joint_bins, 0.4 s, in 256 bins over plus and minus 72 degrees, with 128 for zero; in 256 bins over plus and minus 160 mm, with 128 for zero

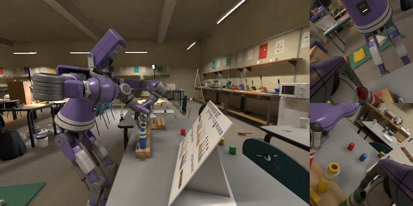R joints 109 71 -92 129 58 -55 43, 454 -193 943, 0 0 -100, 91 41 0, 14, tips 17 27 124, 19 66 126, 7 45 63, -10 44 55. L joints 111 13 -92 77 123 -90 -96, 421 -35 942, -1 0 -100, 93 36 -1, 13, tips 19 -27 124, 15 -66 126, 6 -45 63, -10 -44 55. Torso joints 425. Base. Camera 642 -903 1181, -17 97 -15, 99 17 -1

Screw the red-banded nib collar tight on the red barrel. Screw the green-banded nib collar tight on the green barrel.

128 128 128 128 128 128 128 0 129 129 127 128 128 128 128 128 128 128 128 128 128 123 128 123 126 119 115 0 127 128 127 128 129 127 128 128 128 128 128 128 128 128 128 128
